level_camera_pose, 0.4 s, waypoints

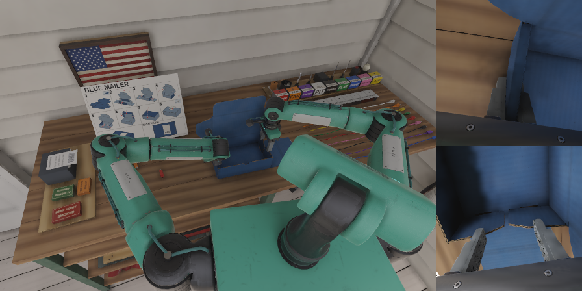R 230 808 684, 1 100 2, -28 -2 96, 63. L -8 866 637, -12 89 45, 97 0 26, 9. Base. Camera 893, 1 77 64, 100 -2 0
R558702421501600502472498596063 L498717409488589545597500526009 B500500500

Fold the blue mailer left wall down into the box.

R558707420501600503472498596064 L498723410489589544596499526007
